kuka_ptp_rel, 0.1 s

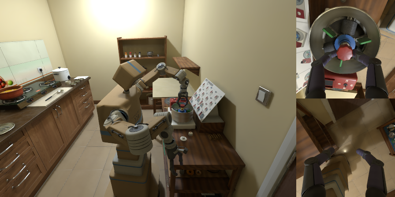R joints 123 48 -110 127 -84 -3 -78, 397 -340 142, 31 -14 -94, -42 -91 0, 57, tips 0 -37 146, 0 37 146. L joints 132 26 -128 85 -74 36 165, 451 291 197, 0 -1 -100, -93 -38 0, 32, tips 0 23 145, 0 -26 146. Torso joints 406. Base. Camera 337 -877 822, -16 89 -43, 99 16 -4

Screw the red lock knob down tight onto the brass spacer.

R: GRIP(57.5)
L: PTP_REL {A1 0.33, A2 -0.24, A3 -0.88, A4 -0.09, A5 0.69, A6 0.47, A7 -5.99}
L: GRIP(17.5)
